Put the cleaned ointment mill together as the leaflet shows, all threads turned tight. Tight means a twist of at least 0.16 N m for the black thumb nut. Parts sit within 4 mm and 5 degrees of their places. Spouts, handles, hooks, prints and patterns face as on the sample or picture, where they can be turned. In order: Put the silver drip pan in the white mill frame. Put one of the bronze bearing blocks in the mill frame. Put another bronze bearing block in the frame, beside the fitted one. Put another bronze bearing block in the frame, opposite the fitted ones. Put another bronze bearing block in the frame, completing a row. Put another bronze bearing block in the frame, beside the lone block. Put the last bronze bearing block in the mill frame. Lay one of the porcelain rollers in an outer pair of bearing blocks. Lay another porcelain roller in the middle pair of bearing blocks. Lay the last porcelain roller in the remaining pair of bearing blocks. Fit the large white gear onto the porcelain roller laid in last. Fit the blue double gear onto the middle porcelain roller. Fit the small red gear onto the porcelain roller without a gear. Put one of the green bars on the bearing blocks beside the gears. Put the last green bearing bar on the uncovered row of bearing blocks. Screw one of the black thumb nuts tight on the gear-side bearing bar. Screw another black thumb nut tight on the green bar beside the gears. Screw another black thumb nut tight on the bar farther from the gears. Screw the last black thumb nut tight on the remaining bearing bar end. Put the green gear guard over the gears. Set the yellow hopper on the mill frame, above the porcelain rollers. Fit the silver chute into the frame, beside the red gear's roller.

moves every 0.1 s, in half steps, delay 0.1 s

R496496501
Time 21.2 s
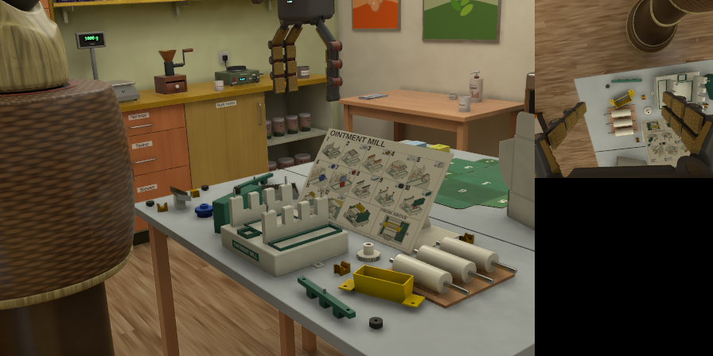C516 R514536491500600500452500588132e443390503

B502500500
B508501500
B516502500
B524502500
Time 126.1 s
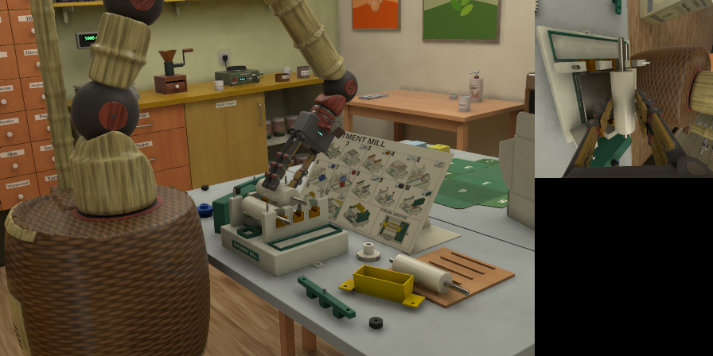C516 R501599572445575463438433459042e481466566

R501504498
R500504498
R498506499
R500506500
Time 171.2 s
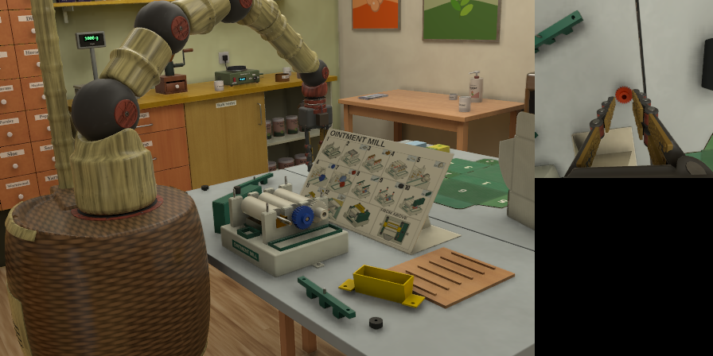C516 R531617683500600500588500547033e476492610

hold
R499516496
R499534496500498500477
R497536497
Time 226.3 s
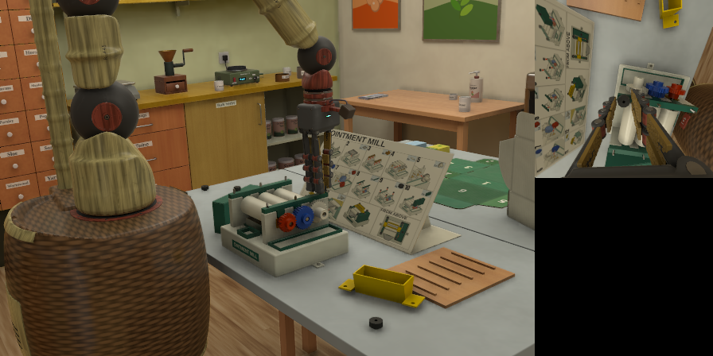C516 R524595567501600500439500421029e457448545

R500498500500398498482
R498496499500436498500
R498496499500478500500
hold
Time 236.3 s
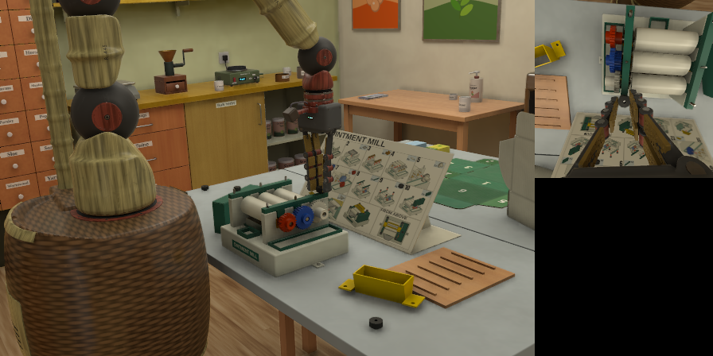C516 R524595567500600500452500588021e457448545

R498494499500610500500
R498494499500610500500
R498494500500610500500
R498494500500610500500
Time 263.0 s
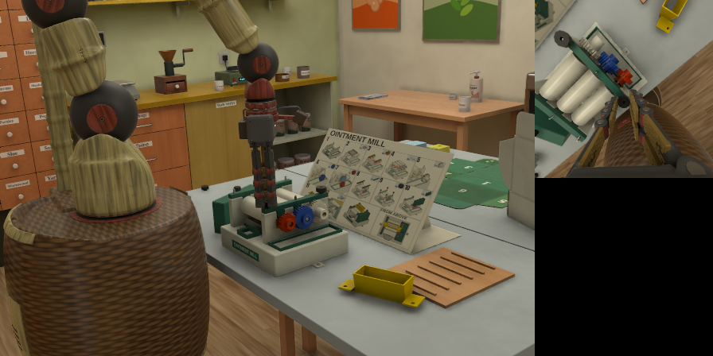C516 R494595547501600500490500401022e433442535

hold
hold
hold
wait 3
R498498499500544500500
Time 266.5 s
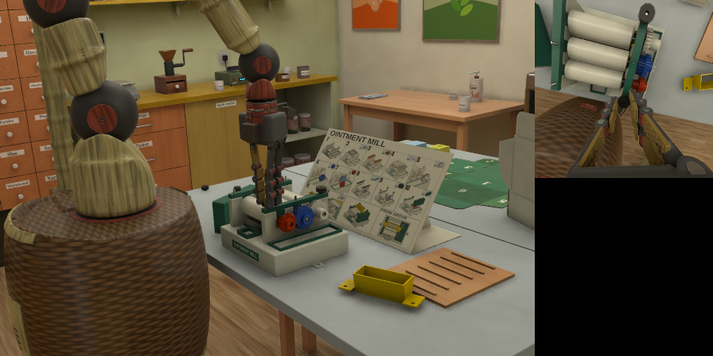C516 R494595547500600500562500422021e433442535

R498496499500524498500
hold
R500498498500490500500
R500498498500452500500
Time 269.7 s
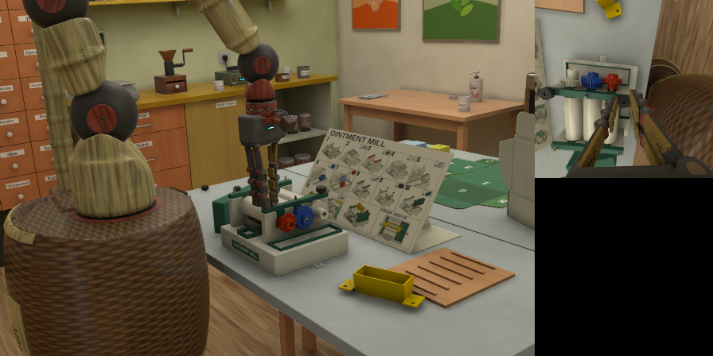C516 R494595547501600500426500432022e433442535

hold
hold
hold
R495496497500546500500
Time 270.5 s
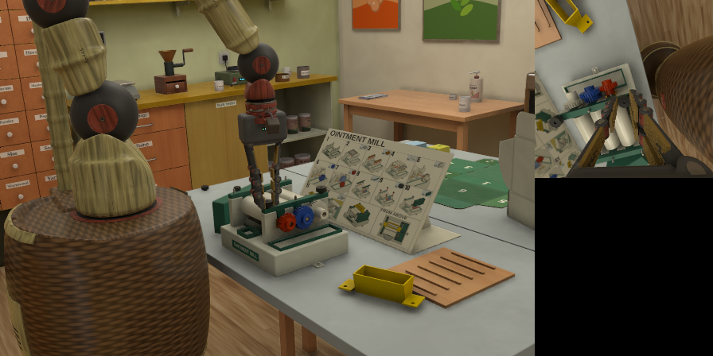C516 R494595547501600499401501489021e433442535

R496496499502614500500
R496496499502614500500
R496496499502614500500
R496496499502614500500
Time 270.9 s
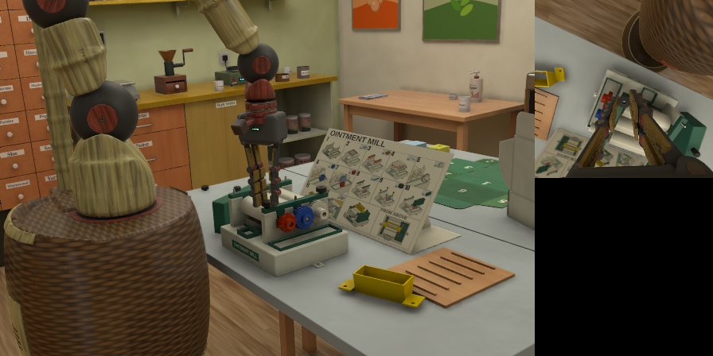C516 R494595547501600499419501558021e433442535

R496496499502614500500
R498496500502614501500
R498496500502614501500
R498496500502612500500
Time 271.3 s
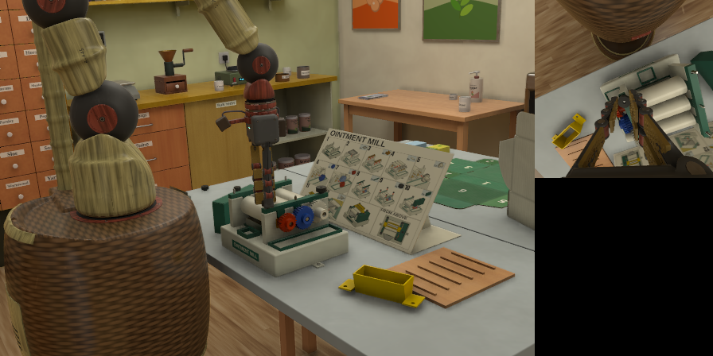C516 R494595547501600499488501599021e433442535

R498496500502612500500
R498496500502612500500
R498496500502612500500
R498496499502612500500
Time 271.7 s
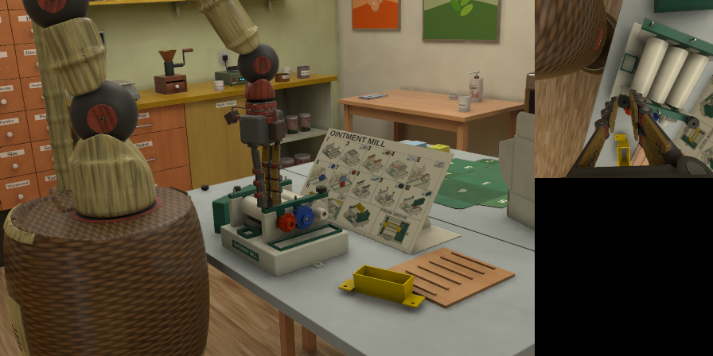C516 R494595547500600499573501568021e433442535

R498496499501612498500
R500496498501612498500
R500496498501612498500
R500496498500612498500
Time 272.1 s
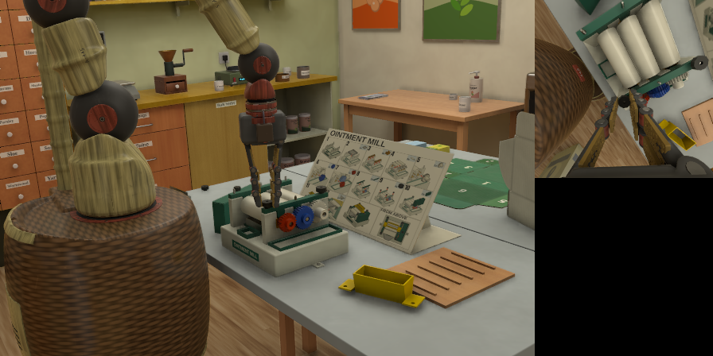C516 R493595547500600500600500492021e433442535

R500498498500462500500
hold
hold
hold
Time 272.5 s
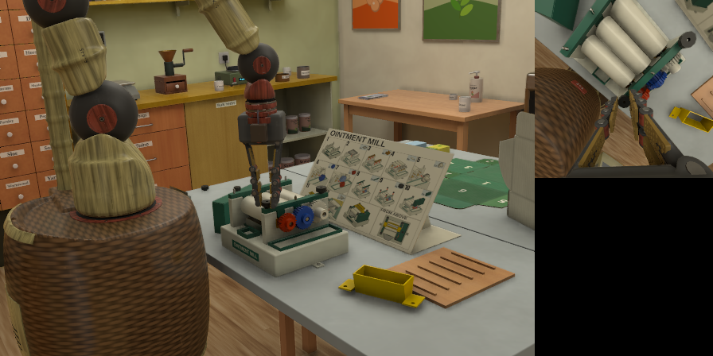C516 R493595547500600500600500491021e433442535

hold
R500498498500524500500
R500498498500546500500
R500498498500536500500
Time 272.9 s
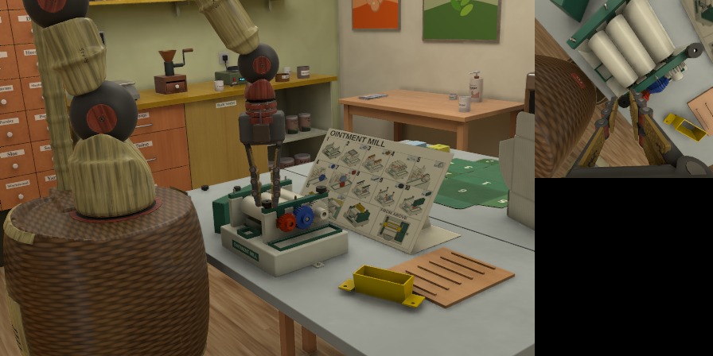C516 R493595547500600500600500492021e433442535

hold
R500498498500504500500
hold
R500498498500502500513
hold
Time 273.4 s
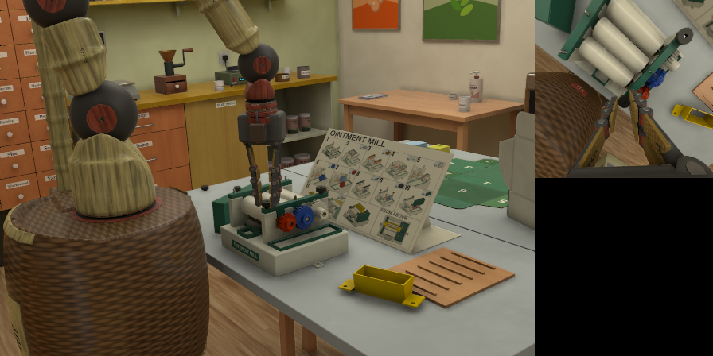C516 R494595547500600500597500477021e434442535

hold
hold
hold
hold
hold
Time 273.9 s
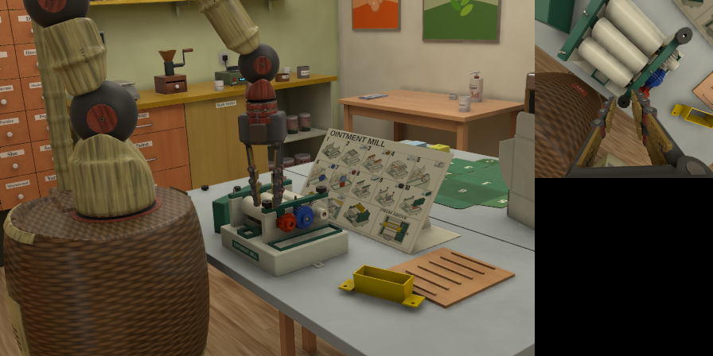C516 R494596547500600499597500476034e434442535

hold
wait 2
R498496499500456500500
R498496499500410500500
R498498499500392500500
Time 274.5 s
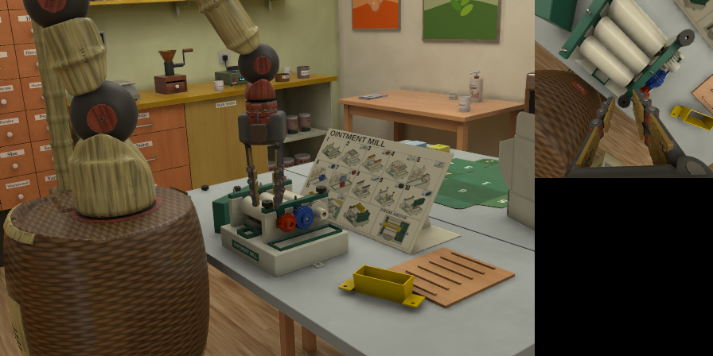C516 R494595547500600499600500498034e433442535

R500498498500392500500
R500498498500392502500
R500498498500392502500
R500498498500392500500
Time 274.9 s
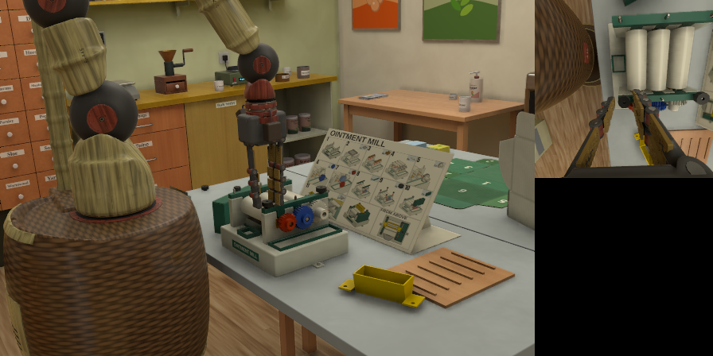C516 R493595547500600499577500563034e434442535

R498494499502398500500
R496474501500434500500
R492458508500470500500
R475458533500478500500
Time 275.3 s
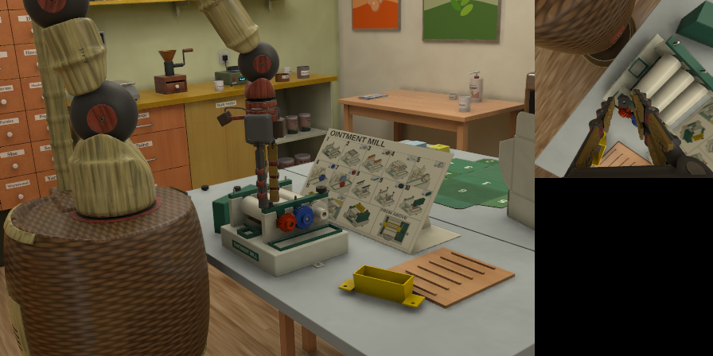C516 R493592547500600499518501598034e429440535

R454470558500470500500
R441482573500466500500
R437492576502464501500
R437500576502462501500
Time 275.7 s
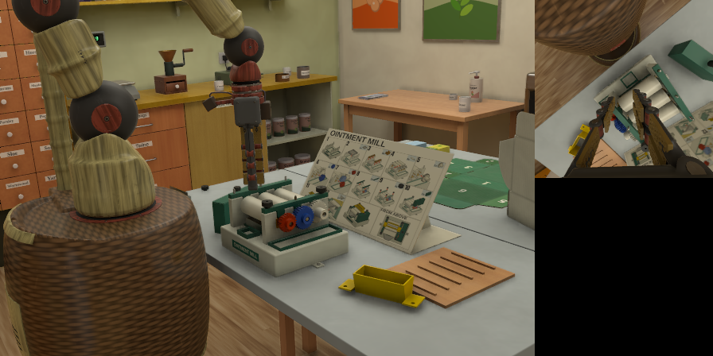C516 R485587558501600499500501600034e421439534

R440504578502462501500
R438506578502462501500
R437506576503464503500
R437508576503464503500
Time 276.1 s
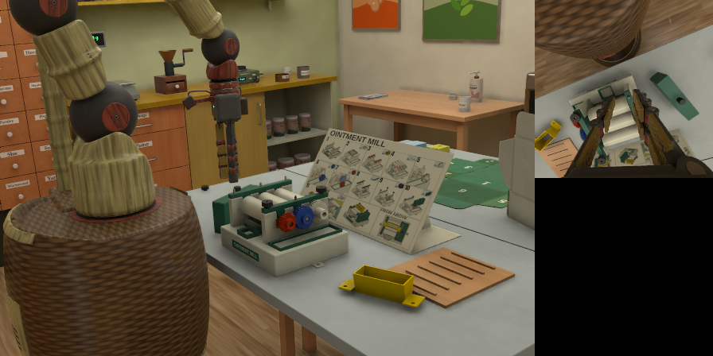C516 R471588577501600498468502595034e419439534

R437510576503462503500
R437512576503462503500
R437512576504464501500
R437514574504464501500
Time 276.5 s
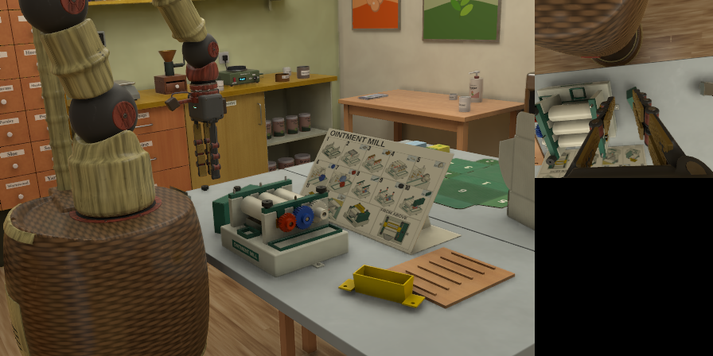C516 R459590591501600498446502584034e422440538

R437514576503462503500
R439516576503462503500
R439518576503464503500
R439518574503464503500
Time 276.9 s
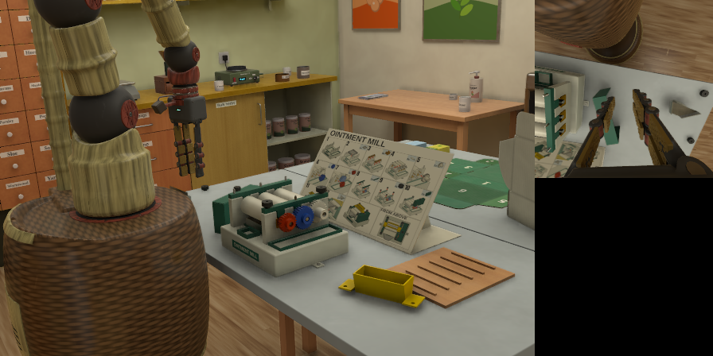C516 R447594608501600499425502566034e424441549

R439518574502462501500
R439520574502462501500
R439522576502462501500
R441524575503464503500
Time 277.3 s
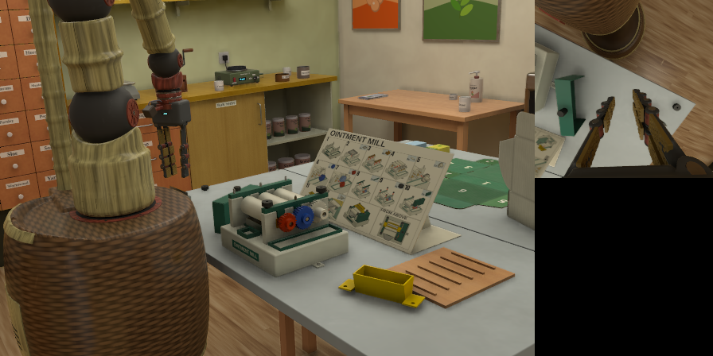C516 R432599626501600499408501540034e422446566

R441526573503464503500
R440528571502462501500
R440530571502462501500
R442536571502462501500
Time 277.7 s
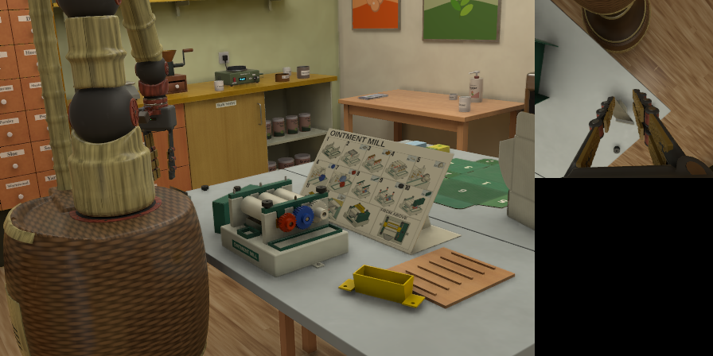C516 R420605642501600499401501513034e418452581

R446540568502464501500
R452544560502466501500
R460546550502468501500
R472544531502476501500
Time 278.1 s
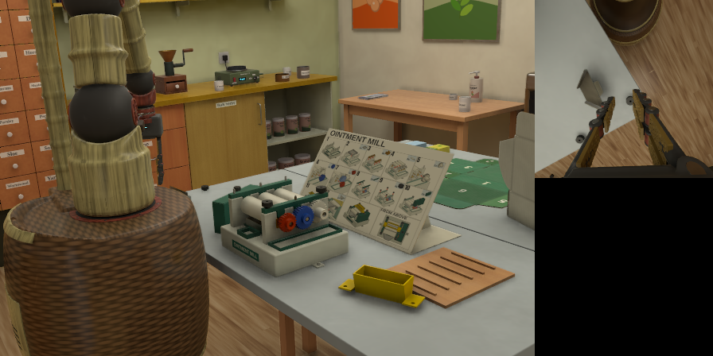C516 R409614656501600499401501487034e413461595

R485538516502484501500
R495522503
R500506498
hold
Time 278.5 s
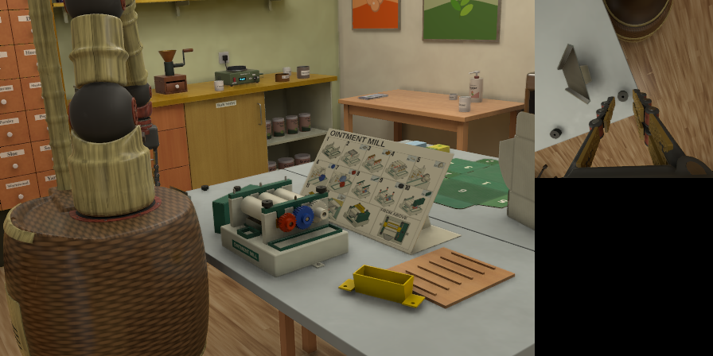C516 R406621659500600500403500477034e412465599

hold
hold
hold
R502510500
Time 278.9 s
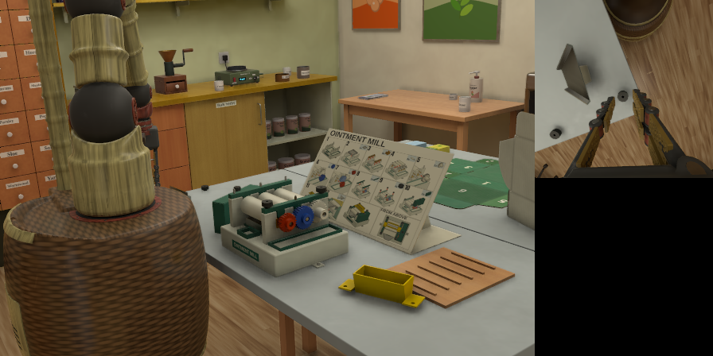C516 R406621659500600500403500477034e412465599

R502522500
R501526498
R500522500500500500476
R500516498
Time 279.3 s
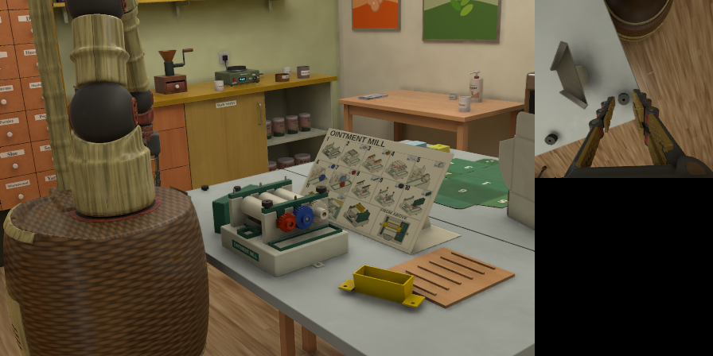C516 R406626660500600500403500477034e412469602

R499512496
R499506496
hold
hold
